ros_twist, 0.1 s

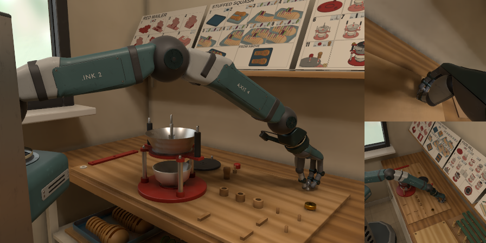R 404 -696 36, 2 -5 -100, 43 -90 5, 8, tips 16 34 124, 24 57 125, 7 56 125. Base. Camera -472 -366 382, 98 4 -18, 4 -100 0

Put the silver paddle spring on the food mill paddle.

twist: {linear: {x: 0.008, y: 0.101, z: 0.121}, angular: {x: 0.00, y: 0.00, z: 0.00}}
gripper: {position: 0.000}
thumb: {thumb_x: 0.000, thumb_y: 0.000, thumb_z: 0.000}
index: {index_x: 0.000, index_y: 0.000, index_z: 0.000}
middle: {middle_x: 0.000, middle_y: 0.000, middle_z: 0.000}
cmd_vel: {linear: {x: 0.000, y: 0.000}, angular: {z: 0.00}}
